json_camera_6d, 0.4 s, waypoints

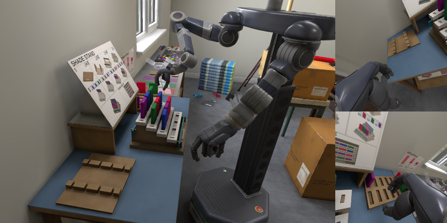R -38 -148 1249, -27 81 51, -68 -54 49, 39, tips 15 20 124, 24 74 125, 6 74 125, -10 40 66, -21 39 60. L 132 145 721, -5 88 47, 98 -5 18, 58, tips 15 -10 124, 24 -84 126, 7 -83 126, -10 -40 66, -21 -39 60. Base. Camera 644, 5 -88 -47
{"right": {"position": [-0.038, -0.148, 1.249], "rotation": [-0.679, 0.217, -0.701, -0.682, -0.541, 0.493], "gripper": 0.039, "thumb": [0.015, 0.020, 0.124], "index": [0.024, 0.074, 0.125], "middle": [0.006, 0.074, 0.125], "ring": [-0.010, 0.040, 0.066], "little": [-0.021, 0.039, 0.060]}, "left": {"position": [0.132, 0.145, 0.721], "rotation": [-0.180, -0.473, 0.863, 0.983, -0.045, 0.181], "gripper": 0.058, "thumb": [0.015, -0.010, 0.124], "index": [0.024, -0.084, 0.126], "middle": [0.007, -0.083, 0.126], "ring": [-0.010, -0.040, 0.066], "little": [-0.021, -0.039, 0.060]}, "base": [0.000, 0.000, 0.000]}

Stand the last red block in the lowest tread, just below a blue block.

{"right": {"position": [-0.106, -0.187, 1.372], "rotation": [-0.907, -0.001, -0.422, -0.340, -0.588, 0.733], "gripper": 0.040, "thumb": [0.015, 0.019, 0.124], "index": [0.024, 0.074, 0.125], "middle": [0.006, 0.074, 0.125], "ring": [-0.010, 0.040, 0.066], "little": [-0.021, 0.039, 0.059]}, "left": {"position": [0.132, 0.144, 0.722], "rotation": [-0.180, -0.473, 0.863, 0.983, -0.045, 0.180], "gripper": 0.058, "thumb": [0.015, -0.011, 0.124], "index": [0.024, -0.084, 0.126], "middle": [0.007, -0.083, 0.125], "ring": [-0.010, -0.040, 0.066], "little": [-0.021, -0.038, 0.060]}, "base": [0.000, 0.000, 0.000]}
